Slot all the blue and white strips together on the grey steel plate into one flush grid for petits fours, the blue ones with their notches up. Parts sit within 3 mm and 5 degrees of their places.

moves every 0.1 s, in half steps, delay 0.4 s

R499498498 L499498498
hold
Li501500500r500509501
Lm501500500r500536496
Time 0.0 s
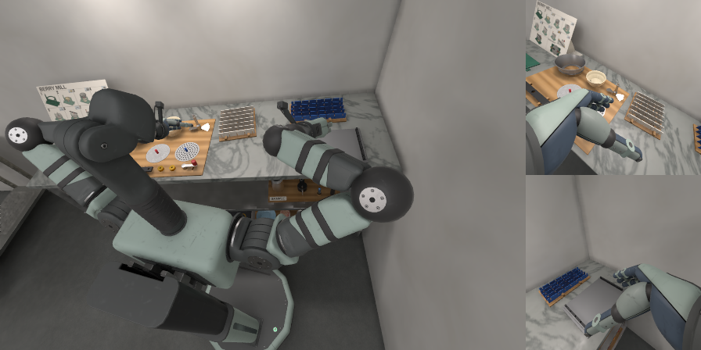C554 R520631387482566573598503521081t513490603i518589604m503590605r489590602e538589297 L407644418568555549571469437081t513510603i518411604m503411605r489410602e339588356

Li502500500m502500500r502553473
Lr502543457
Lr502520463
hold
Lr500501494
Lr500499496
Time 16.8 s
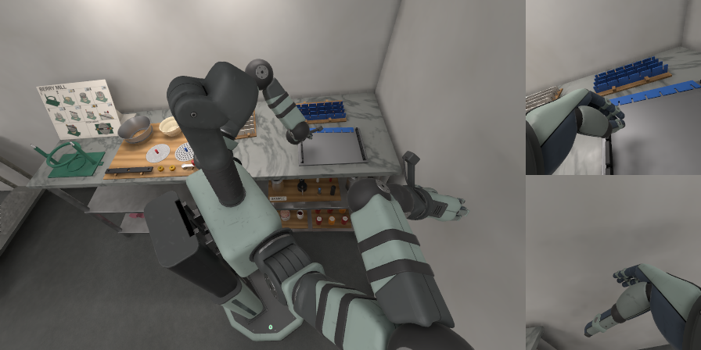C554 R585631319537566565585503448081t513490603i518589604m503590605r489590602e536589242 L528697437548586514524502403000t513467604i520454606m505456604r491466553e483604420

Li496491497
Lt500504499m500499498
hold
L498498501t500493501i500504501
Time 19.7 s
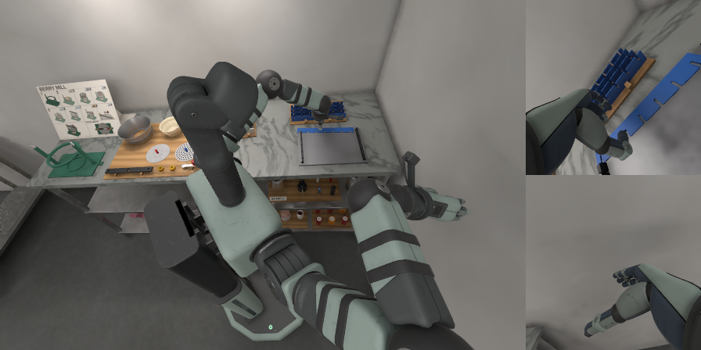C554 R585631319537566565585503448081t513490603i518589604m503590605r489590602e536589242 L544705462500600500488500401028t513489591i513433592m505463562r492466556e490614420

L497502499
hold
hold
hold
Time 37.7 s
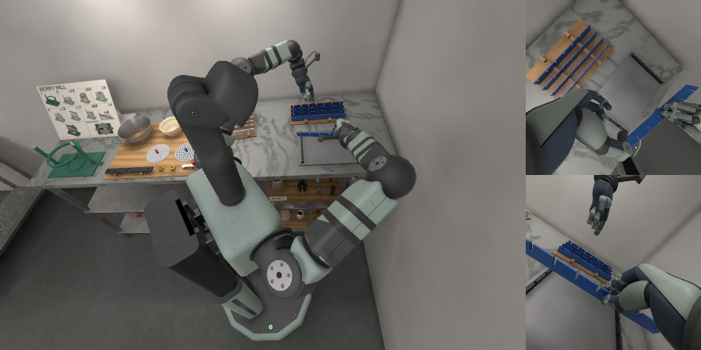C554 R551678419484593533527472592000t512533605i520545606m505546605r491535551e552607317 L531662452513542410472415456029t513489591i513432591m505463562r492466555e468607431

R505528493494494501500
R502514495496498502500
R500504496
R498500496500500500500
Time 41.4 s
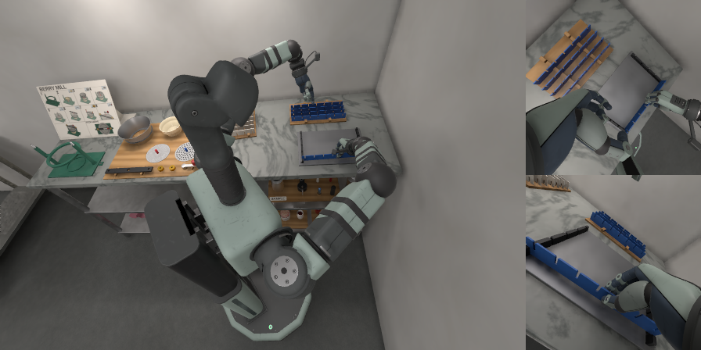C554 R556705417474596506510497599000t512533605i520545605m505545605r491535552e552627327 L531662452513542410472415456029t513489591i513432591m505463562r492466555e468607431

hold
hold
hold
Li500499501m500500501
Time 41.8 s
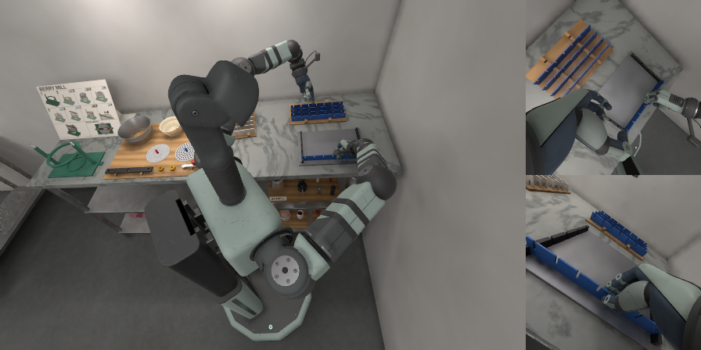C554 R556707416470595506510497599000t512533605i520545605m505545605r491535552e553629327 L531662452513542410472415456029t513489591i513432591m505463562r492466555e468607431

Lt501503506i500495508m500500510
Lt502511512i502487513m499489529
Lt500517512i504484511m499463540
Lt500517506i506487504m500451531
Lt499510501i505494500m501460513
Lt499505499i503498499m501478501
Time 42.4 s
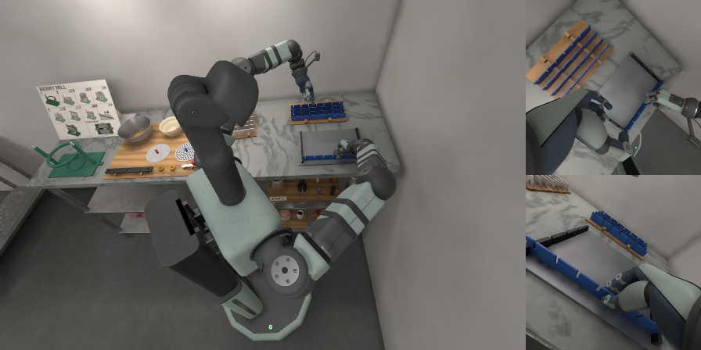C554 R556707416471595506510497599000t512533605i520545605m505545605r491535552e553629327 L531662452513542410472415456033t513491595i513428597m505464569r492466555e468607431

Lm501492499
hold
Rt500502500i500499500m500499500 L499498498502498499500t500493501i500502500m500504500
R499500498t501500500i500499500m500499500 L499498503504498498500t500489501i500505500m500508500
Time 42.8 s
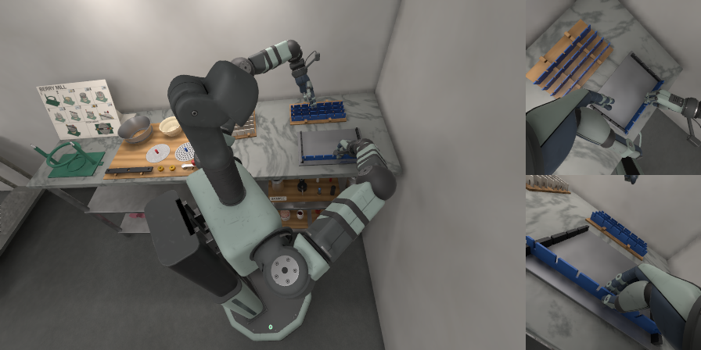C554 R556707416471595506510497599000t512533605i520545605m505545605r491535552e553629327 L531662452513542410472415456081t513509604i519414605m505415606r492466555e468607431

Rt500499500i500501500m500501500 L503496514510496497500t500487501i501507500m500510500
R498500496 L507496532520492495500t500489500i501505499m500511500
R498494496t500499500i500502500m500502500 L510496547528488493500t500489500m500511500
R498486496i500502500m500502500 L511496555533484490500t500489500i500504499m500511500
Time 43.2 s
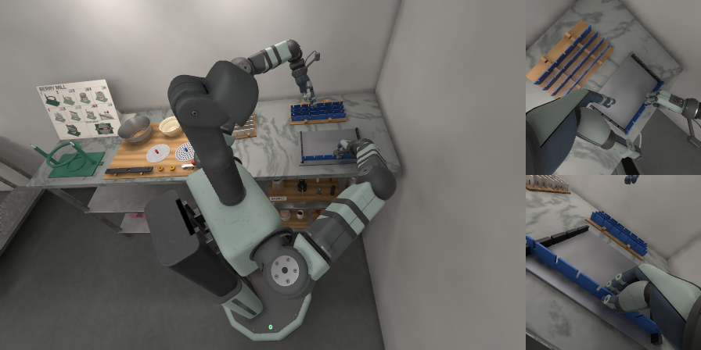C554 R556707416471595506510497599000t512532605i520545606m505546606r491535552e553629327 L531662452513543411472415455079t513506604i519417606m505413605r492466555e467607431

R499470498t500495500i500505500m500505500 L511494559535484489500t500489500i500507499m500511500
R501452497i500506500m500505500r500499502 L511494559537484489500t500489500i500510500m500511500
R502434490500502500500r500499503 L513494558537484489500t500490500i500510500m500511500
R505426478501504497500 L513496558537482489500t500490500i500511500m500511500
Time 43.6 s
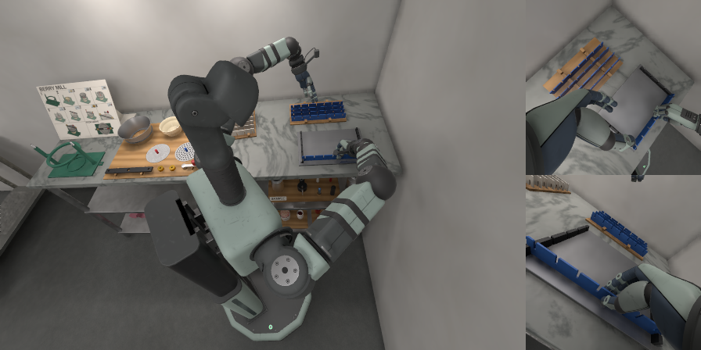C554 R556706416471595506510497599003t512531605i520546606m505547606r491535552e553629327 L534662461521555419472424441054t513492605i520424606m505427605r492466555e467607431

R512424452502508495500t501499500r500500502 L513504558537482489500t500497500i500511500m500505500
R521424421502514490500e517418422 L513514558537484489500t500497500i500506500m500505500
R528426395502518486500 L513530558538484490500t500498500i500506500
R530424385501520484500 L515546557538482490500t500497499i500502499m500503499
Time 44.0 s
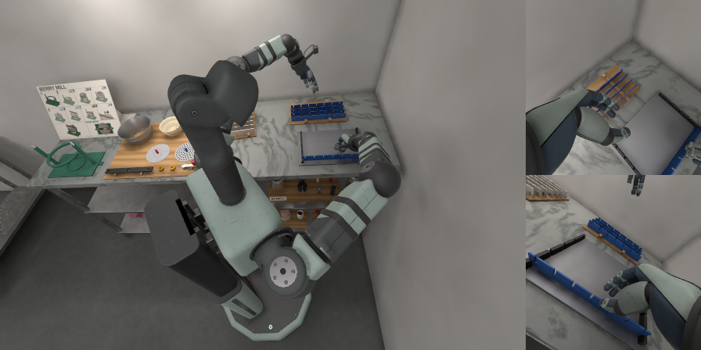C554 R556696416471595506511497599013t512527605i520552606m505552605r491534554e553623325 L537662474534571439474444421029t513479605i520436606m505441606r492466555e463606432

R530430380501522484500 L514558556535484489500t500493498i499505499m500504498r500500498
R530436380501522484500 L510564557535484489500t500499500i500501500m501500500r500500501e507552519
R529454383501520484500 L510566551530486489500m500499501r500500501e512556516
R531474382501520484500 L509566540525488492500e517554512
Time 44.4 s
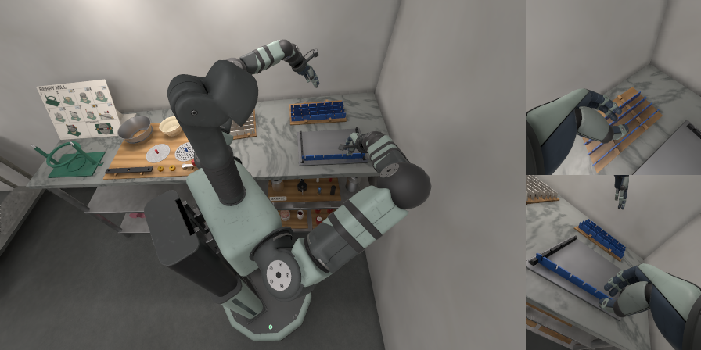C554 R561681399480597511521494598014t513526605i520553606m505552606r491534555e555605310 L541666488546581464481469407017t513475605i520445606m505447606r492466555e461608434

R528492386501520484500 L507564528520492495500
R527496393502518486500 L505564515513494496500t500501500
R523498411501516488500 L501562506
R516500432500512491500 L499552503
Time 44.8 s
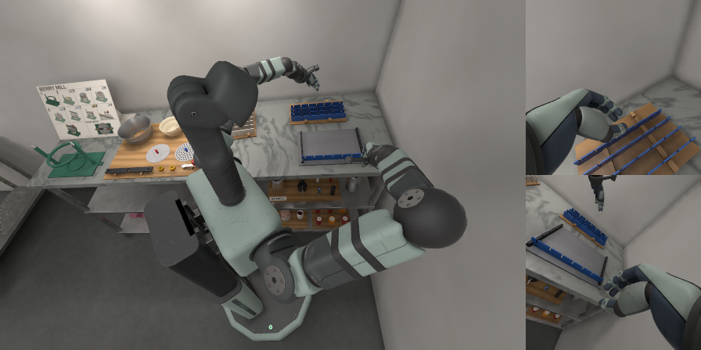C554 R568669375494599514535489593014t513526605i520553606m505552606r491534555e552590286 L544680501555582487489492401013t513473604i520447605m505448605r492466555e461617438

R509500455499508494500 L499538498
R506500475500504496500 L499522498
L499508498
R500500496
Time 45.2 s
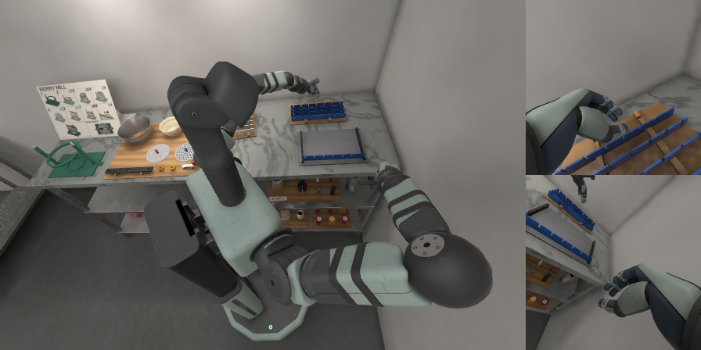C554 R574669354505599516545484588014t513526605i520553606m505552606r491534555e548588267 L545694504558582496493500400014t513474604i520447605m505448606r492466556e464627439

hold
hold
hold
hold
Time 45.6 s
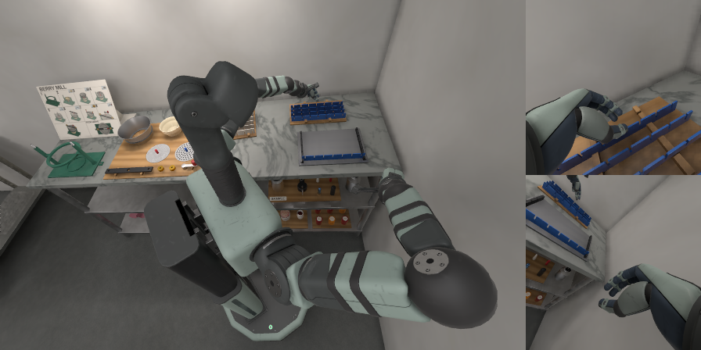C554 R575669350508598516547482586014t513526605i520553606m505552606r491534555e547588262 L545698505558582496493500400014t513474604i520447605m505448606r492466556e466630439

R497500499 L496496497
hold
hold
hold
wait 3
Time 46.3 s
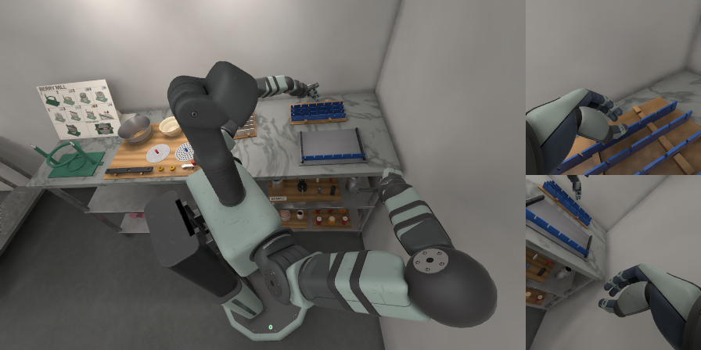C554 R575669350508598515547483587014t513526605i520553606m505552606r491534555e547588262 L545698505558582496493500400015t513474604i520447605m505448606r492466556e466630439

L496506497503500501500
L496516496
L496536496
L496548496t500498500i500502500m500502500
L498542496t500495500i500505500m500506500
L499524498i500505500
L498508496t500495500i500506500m500506500
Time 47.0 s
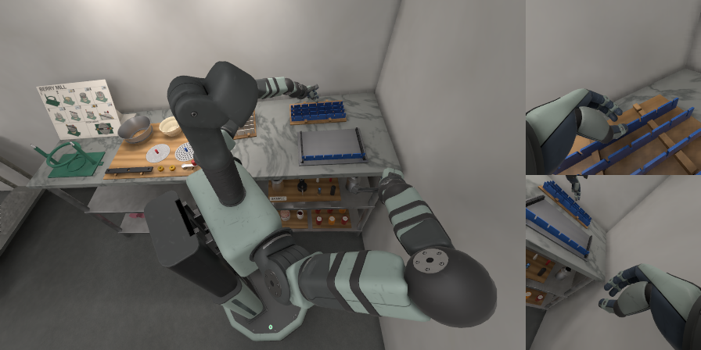C554 R575669350508598515547483587014t513526605i520553606m505552606r491534555e547588262 L545700504557582496493501400015t513474604i520447605m505448606r492466556e466631439

L497504495501498502500t500495500i500506500m500506500
Li500506500
L501502497500500500500t500497499i499501499m500502499
Lt500496498i499501499m500502498r500500498
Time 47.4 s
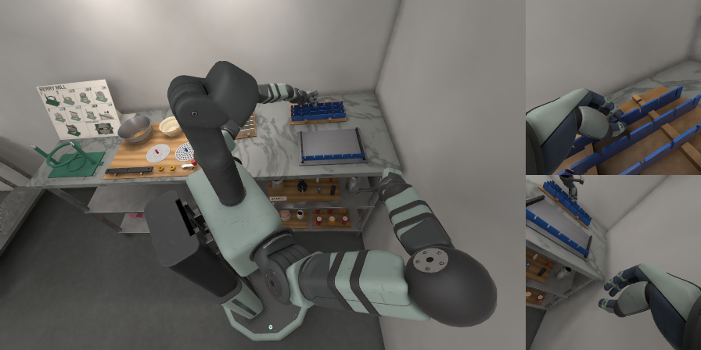C554 R575669350508598515547483587014t513526605i520553606m505552606r491534555e547588262 L545708504557582497493501400005t513470604i520452606m505453606r492466555e467636439

Lt500493498i499503499m500505498
Lr500500498
L500494496r500499498
L500484496498500501500
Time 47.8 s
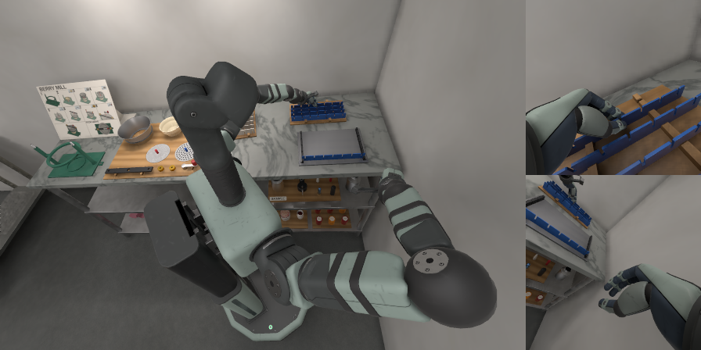C554 R575669350508598515547483587014t513526605i520553606m505552606r491534555e547588262 L545708504557582497494501400000t513469605i520456606m505456606r492466555e468636439

L500460496t500494498
L500440496i500501499
L497444495m499503498r500500501
L496464497t500494499
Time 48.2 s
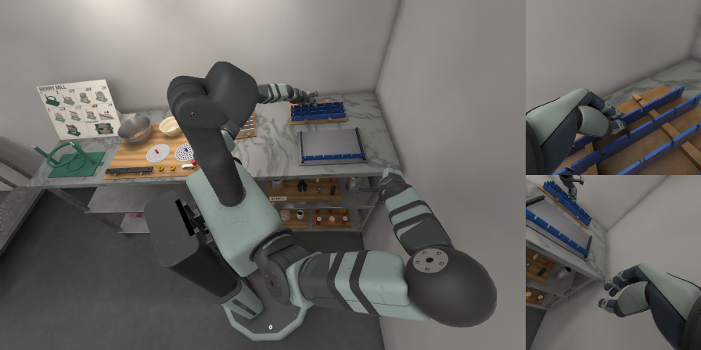C554 R575669350508598515547483587014t513526605i520553606m505552606r491534555e547588262 L545708504557582497494501400000t513469605i520457606m506456606r492466552e468636439

L497482499i500499500
hold
hold
hold
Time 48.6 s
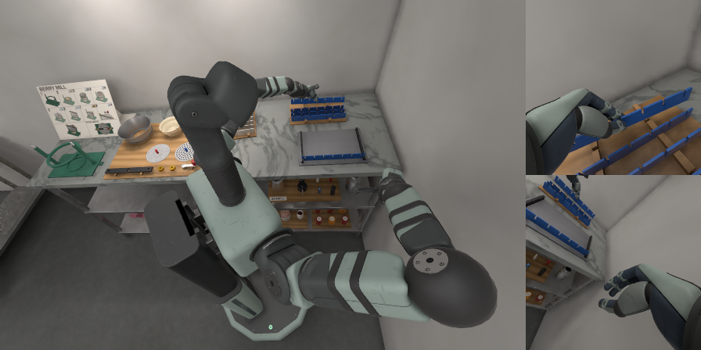C554 R575669350508598515547483587014t513526605i520553606m505552606r491534555e547588262 L545698504557582497494500400000t513469605i520458605m506457606r492465552e466630439

L498492487
L499484476
L503474447498498501500
L508468416
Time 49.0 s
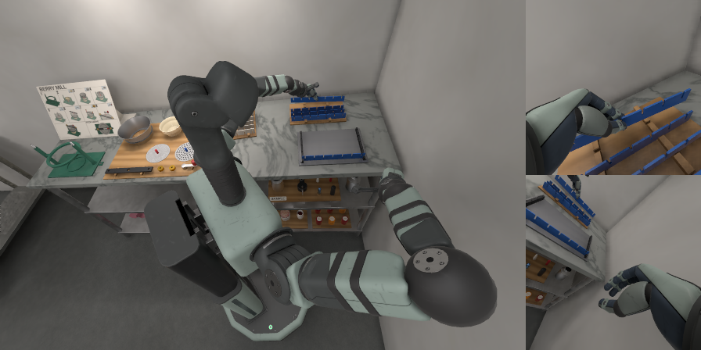C554 R575669350508598515547483587014t513526605i520553606m505552606r491534555e547588262 L545697504557582496494500400000t512469606i519458605m505456606r492465552e465628439

L510474393499496503500
L508486380497496504500
L511494374497496504500
L511498377497496504500e521480488
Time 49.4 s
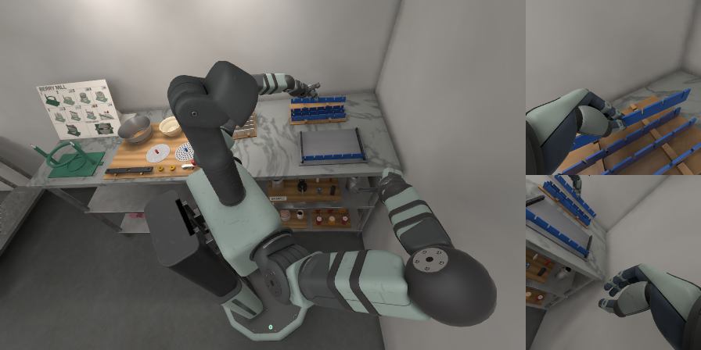C554 R575669350508598515547483587014t513526605i520553606m505552606r491534555e547588262 L545694497557582496494499400000t512469606i519458606m505456606r492465552e463625439

Re506506499 L512498376499496503500
L511498377499496503500
L511498377497496504500
L510498379497496504500
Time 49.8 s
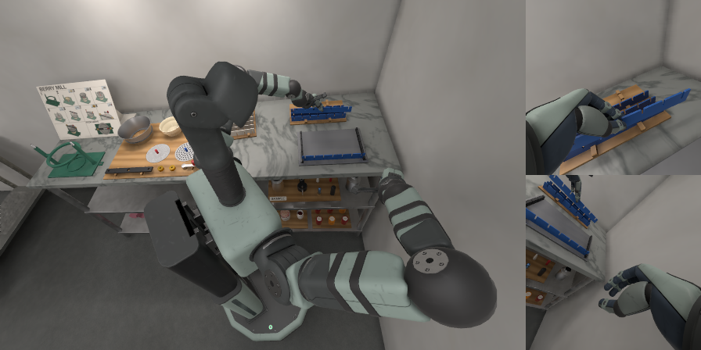C554 R575669350508598515547483587014t513526605i520553606m505552606r491534555e547588262 L547691469555584497498498400000t512469606i519458606m505456606r492465552e462615437

L508500389
L508504403498496501500
L506512426
L503518447498498501500
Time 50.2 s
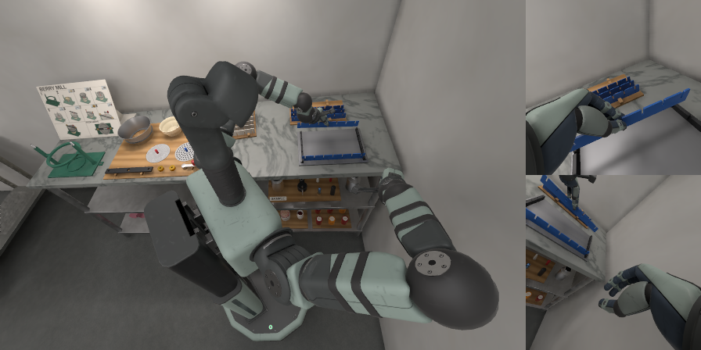C554 R575669350508598515547483587014t513526605i520553606m505552606r491534555e548588262 L549691447553585498501497400000t512469605i520458606m505456606r492465552e469612433

L500516469
L499510485
hold
hold
